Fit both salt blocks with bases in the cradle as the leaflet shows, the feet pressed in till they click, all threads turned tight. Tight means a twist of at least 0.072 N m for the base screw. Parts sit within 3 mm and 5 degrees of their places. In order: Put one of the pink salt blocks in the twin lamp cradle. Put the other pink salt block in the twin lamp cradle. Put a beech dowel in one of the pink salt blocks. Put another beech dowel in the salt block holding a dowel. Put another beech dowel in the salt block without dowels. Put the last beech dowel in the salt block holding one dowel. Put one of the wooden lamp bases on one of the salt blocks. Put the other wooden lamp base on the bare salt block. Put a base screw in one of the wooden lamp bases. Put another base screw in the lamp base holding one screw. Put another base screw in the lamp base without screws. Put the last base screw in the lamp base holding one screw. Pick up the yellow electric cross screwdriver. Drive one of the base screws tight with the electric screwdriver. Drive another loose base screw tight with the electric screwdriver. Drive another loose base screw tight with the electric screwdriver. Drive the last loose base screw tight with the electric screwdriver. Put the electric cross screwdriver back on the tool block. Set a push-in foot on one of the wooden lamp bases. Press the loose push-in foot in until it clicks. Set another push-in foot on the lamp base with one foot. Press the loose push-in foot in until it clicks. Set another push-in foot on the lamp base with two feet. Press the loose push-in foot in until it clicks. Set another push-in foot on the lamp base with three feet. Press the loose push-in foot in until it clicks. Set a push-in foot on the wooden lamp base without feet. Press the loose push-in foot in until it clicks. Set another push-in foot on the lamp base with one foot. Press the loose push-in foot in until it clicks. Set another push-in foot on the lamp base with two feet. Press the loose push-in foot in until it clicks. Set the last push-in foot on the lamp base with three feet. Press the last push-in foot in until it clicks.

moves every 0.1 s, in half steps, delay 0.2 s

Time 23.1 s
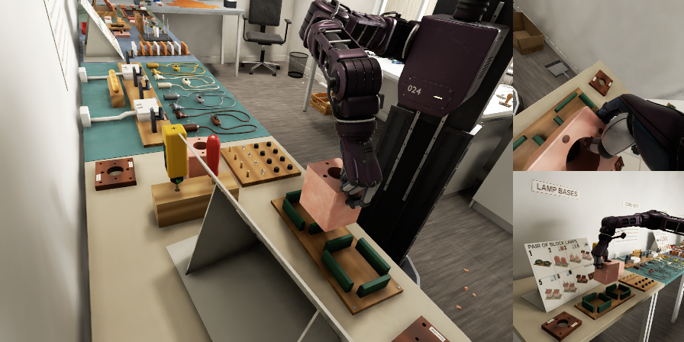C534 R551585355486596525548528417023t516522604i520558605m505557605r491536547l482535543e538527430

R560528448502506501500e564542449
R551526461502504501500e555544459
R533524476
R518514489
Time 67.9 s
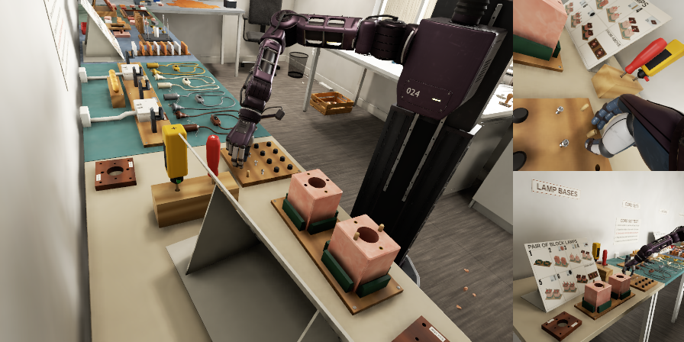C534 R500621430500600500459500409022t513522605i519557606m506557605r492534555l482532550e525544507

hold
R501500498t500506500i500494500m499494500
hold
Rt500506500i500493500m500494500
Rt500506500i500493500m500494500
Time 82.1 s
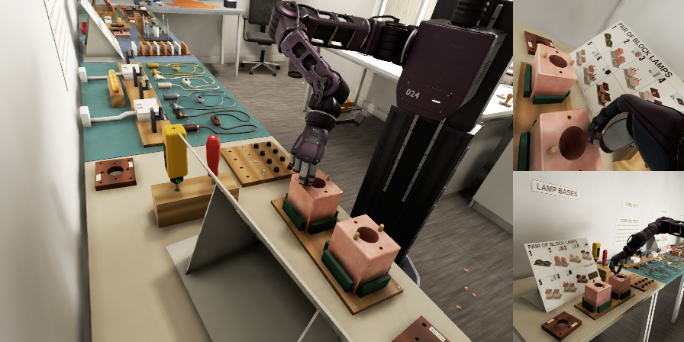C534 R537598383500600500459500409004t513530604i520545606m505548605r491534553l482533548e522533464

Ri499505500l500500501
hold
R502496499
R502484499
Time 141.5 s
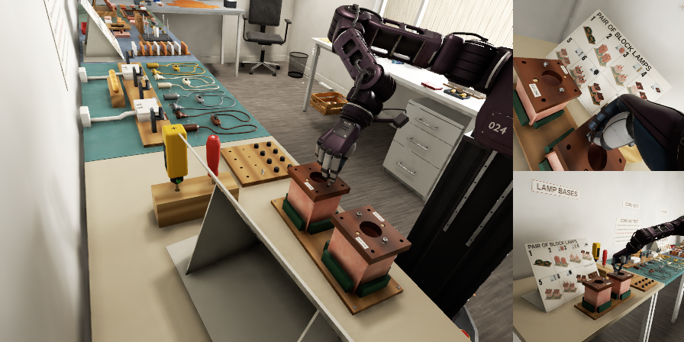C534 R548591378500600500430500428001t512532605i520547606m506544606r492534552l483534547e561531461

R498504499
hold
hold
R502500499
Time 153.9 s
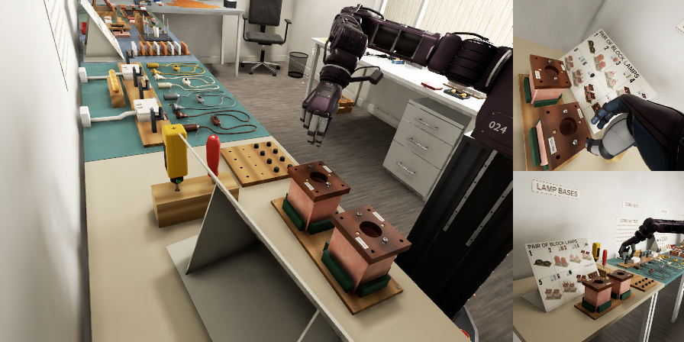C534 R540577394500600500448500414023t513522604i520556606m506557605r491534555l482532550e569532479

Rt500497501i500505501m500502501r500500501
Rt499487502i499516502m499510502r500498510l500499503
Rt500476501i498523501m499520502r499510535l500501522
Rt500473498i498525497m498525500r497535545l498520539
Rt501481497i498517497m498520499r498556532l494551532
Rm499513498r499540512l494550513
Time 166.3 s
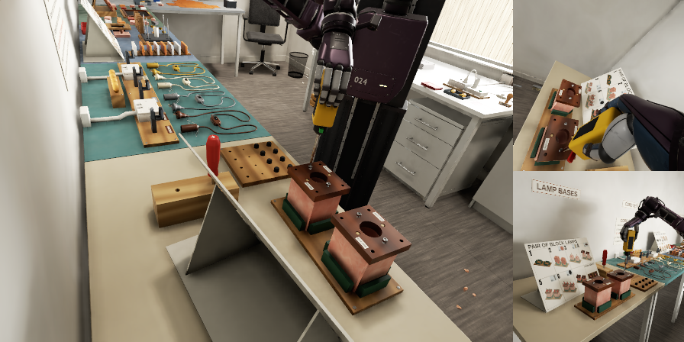C534 R542554394499600502493502400036t512515604i517563605m504564605r489564602l477560592e492504461

R502508499
hold
hold
hold
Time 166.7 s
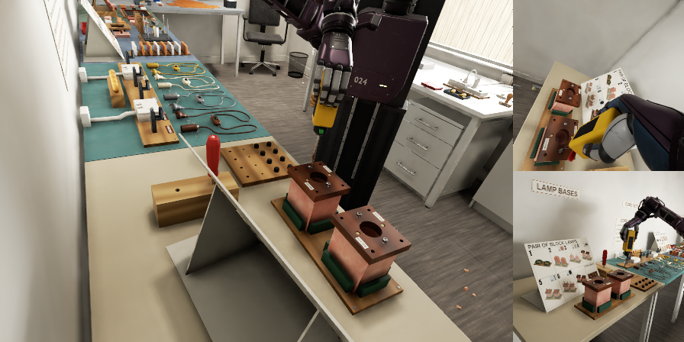C534 R542554394499600502493501400036t512515604i517563605m504564605r489564602l477560592e492504461

hold
R500508500
R502510499
hold
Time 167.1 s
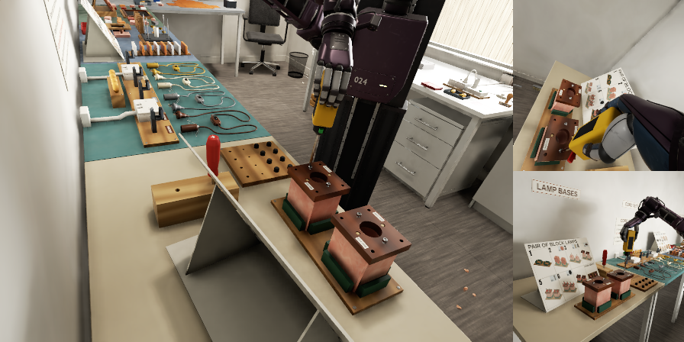C534 R542554394499600502493502400036t512515604i517563605m504564605r489564602l477560592e492504461

R502510499
hold
R500510500t503530491i500485497m500491498
hold
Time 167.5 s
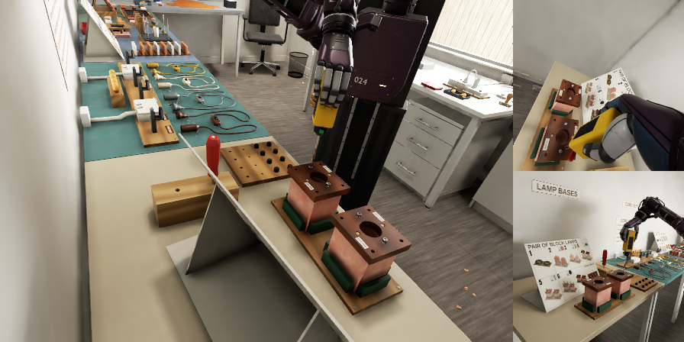C534 R542554394499600502493501400036t512515604i517563605m504564605r489563602l477560592e492504461

R500510500
hold
hold
hold
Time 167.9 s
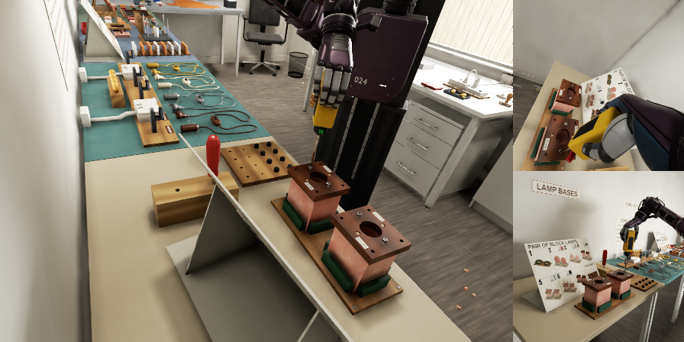C534 R542554394499600502493502400036t514515604i517564605m503564605r489563602l477560592e492504461

hold
hold
hold
R502510499
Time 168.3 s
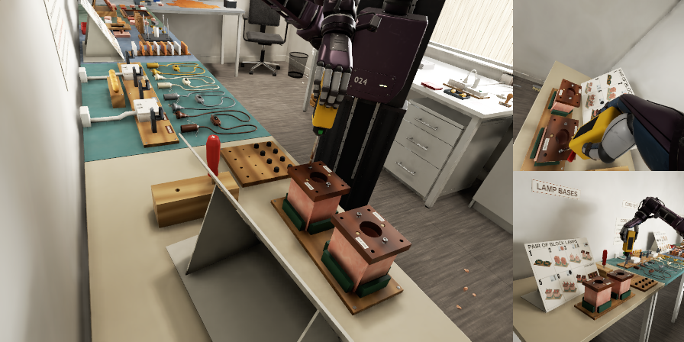C534 R542554394499600502493501400036t514515604i517564605m503564605r489563602l477560592e492504461

hold
hold
Rt500530491
R501510502
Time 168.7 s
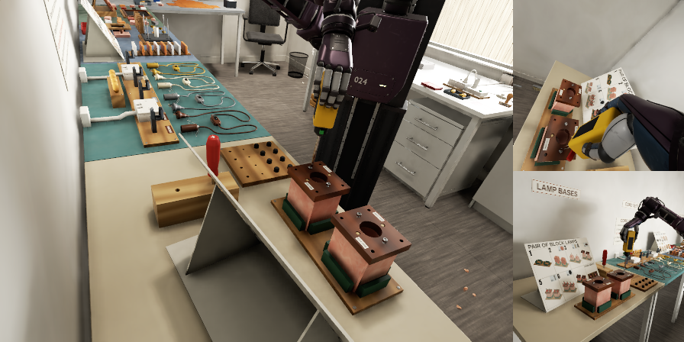C534 R542554394500600502493502400036t514515604i517564605m503564605r489563602l477560592e492504461

hold
R500510500
hold
hold
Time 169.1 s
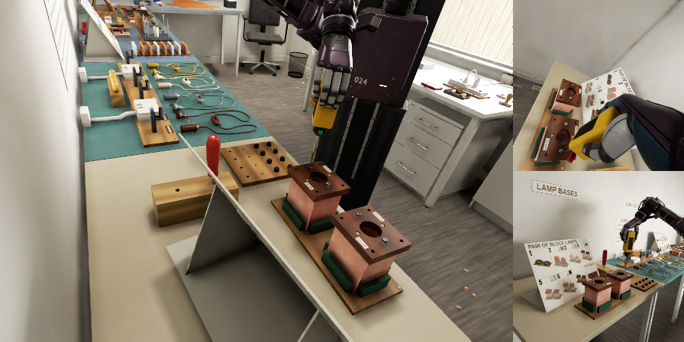C534 R542554394499600502493502400036t513515604i517564605m503564605r489563602l477560592e492504461

hold
hold
hold
hold
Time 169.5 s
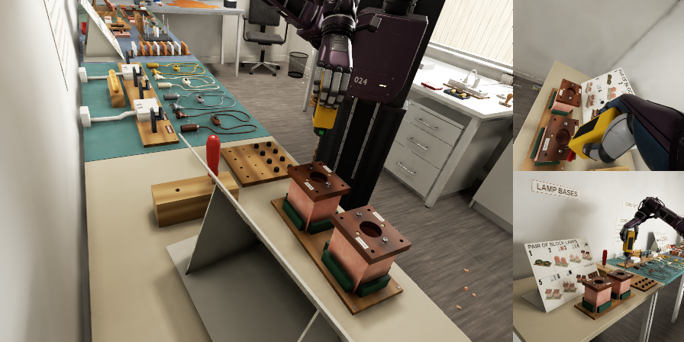C534 R542554394500600502493502400036t513515604i517564605m503564605r489564602l477560592e492504461

hold
hold
hold
hold
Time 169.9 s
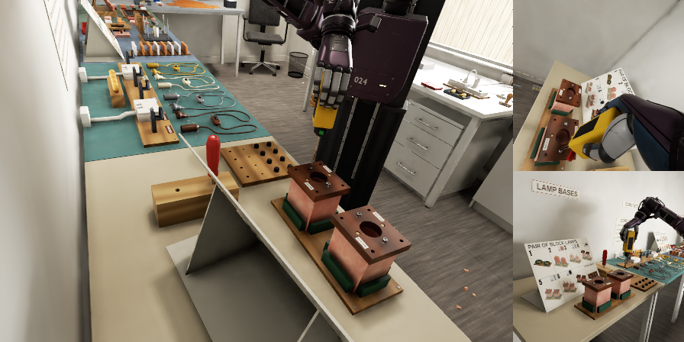C534 R542554394500600502493502400036t513515604i517564605m503564605r489564602l477560592e492504461

hold
hold
hold
hold
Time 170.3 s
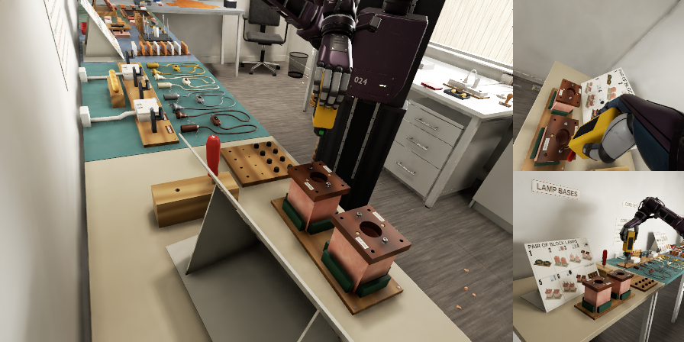C534 R542554394500600502493501400036t513515604i517564605m503564605r489564602l477560592e492504461

hold
hold
hold
hold
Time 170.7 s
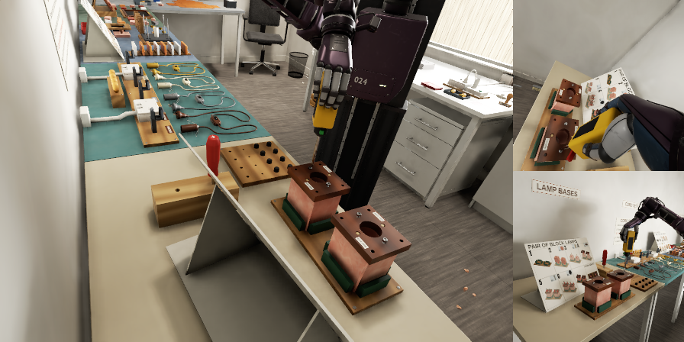C534 R542554394500600502493502400036t513515604i517564605m503564605r489564602l477560592e492504461

hold
hold
hold
hold
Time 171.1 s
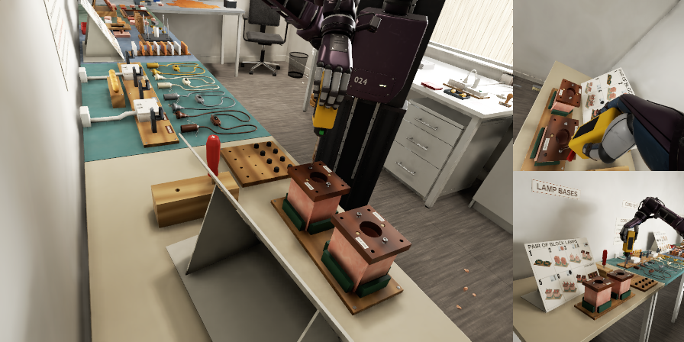C534 R542554394500600502493501400036t513515604i517564605m503564605r489564602l477560592e492504461

hold
hold
hold
hold
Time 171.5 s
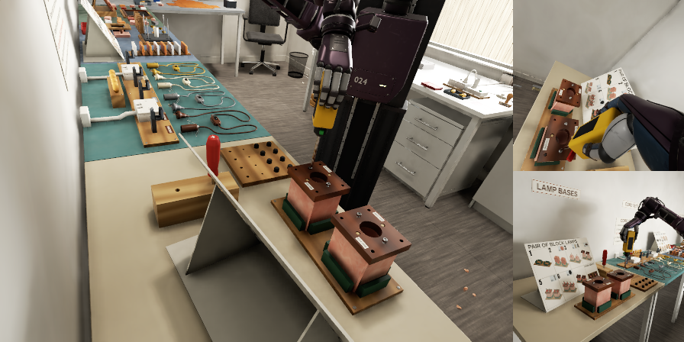C534 R542554394500600502493501400036t513515604i517564605m503564605r489564602l477560592e492504461

hold
hold
hold
hold
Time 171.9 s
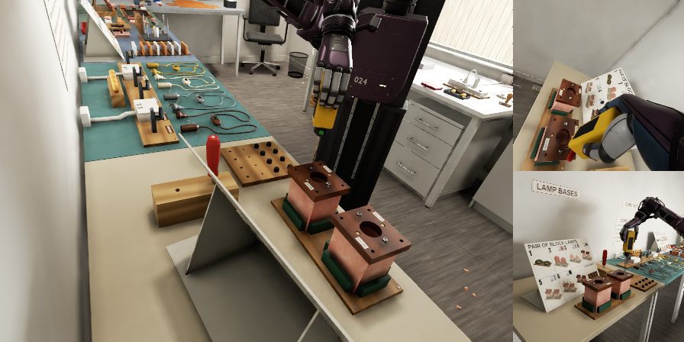C534 R542554394500600502493502400036t513515604i517564605m503564605r489564602l477560592e492504461

hold
hold
hold
hold
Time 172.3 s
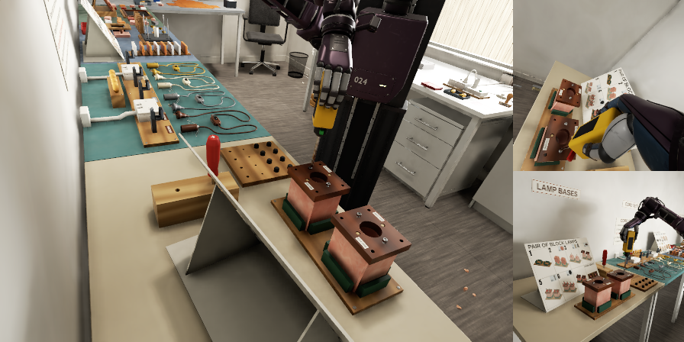C534 R542554394500600502493501400036t513515604i517564605m503564605r489564602l477560592e492504461

hold
R502504499
R502498499
R502492499
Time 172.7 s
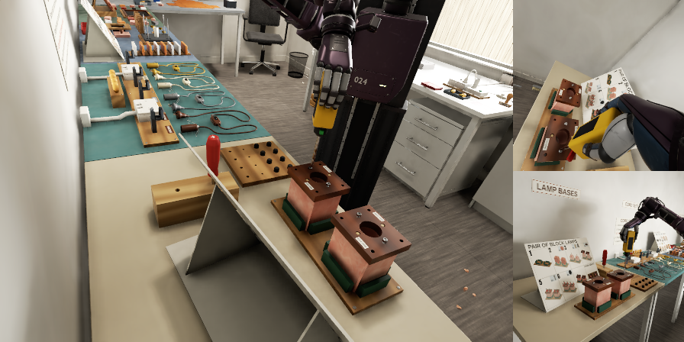C534 R542554394500600502493502400036t513515604i517564605m503564605r489564602l477560592e492504461

R502486501
R502486501
hold
hold
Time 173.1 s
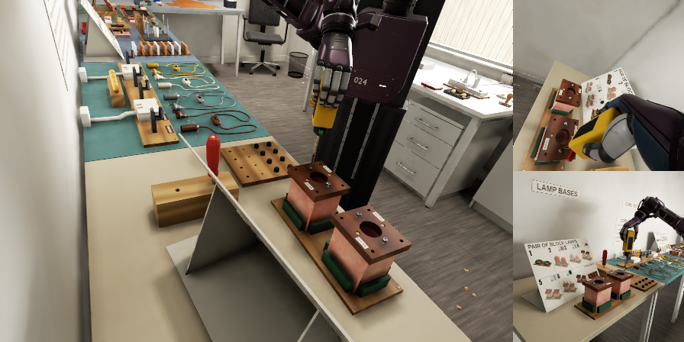C534 R542553394500600502493502400036t513515604i517564605m503564605r489564602l477560592e492504461

hold
R502506501
R502512501
R502514501
R502510501
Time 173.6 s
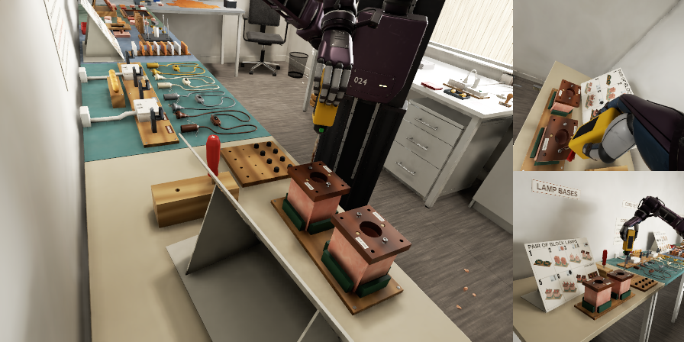C534 R542553394500600502493502400036t513515604i517564605m503564605r489564602l477560592e492504461

R504506501
hold
R502504499
hold
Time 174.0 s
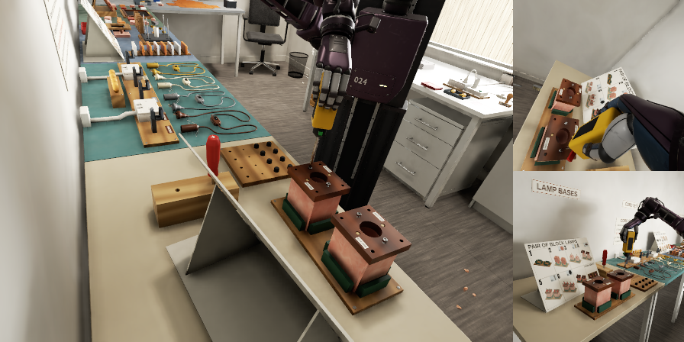C534 R542555394500600502493502400036t513515604i517564605m503564605r489564602l477560592e492504461

hold
R502506501
R502506501
hold
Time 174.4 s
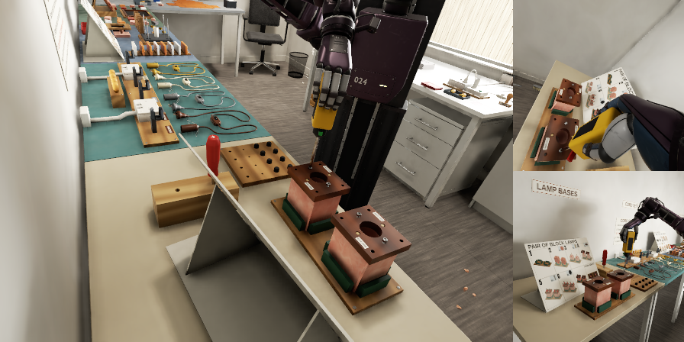C534 R542555394499600502493502400036t513515604i517564605m503564605r489564602l477560592e492505461

R502506499
hold
hold
hold
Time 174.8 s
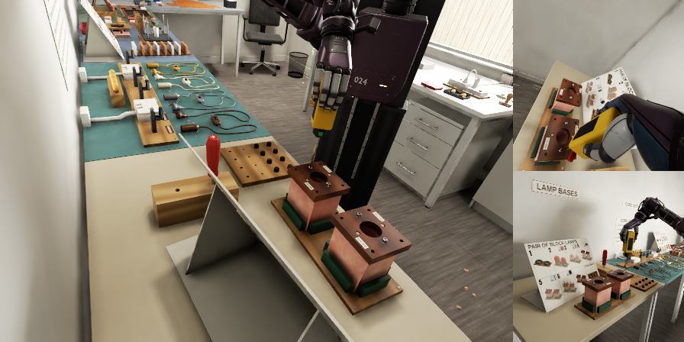C534 R542555394499600502493502400036t512515604i517564605m503564605r489564602l477560592e492505461

hold
Rt506530491
hold
hold
